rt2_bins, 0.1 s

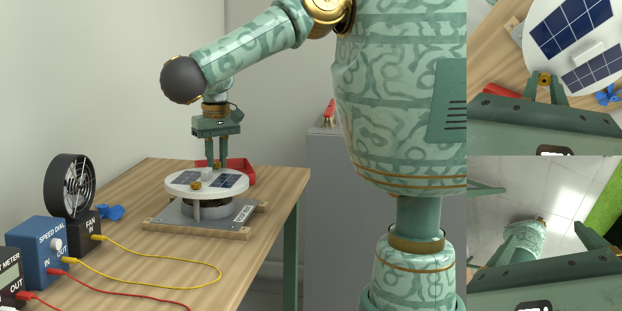R 373 -293 -8, 0 0 -100, 0 -100 0, 110. L 263 404 118, 0 0 -100, -18 98 0, 23. Base. Camera -1179 735 545, 93 -24 -27, -25 -97 -1

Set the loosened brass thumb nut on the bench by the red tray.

0 128 128 128 128 128 128 0 128 128 128 128 129 172 255 128 128 128
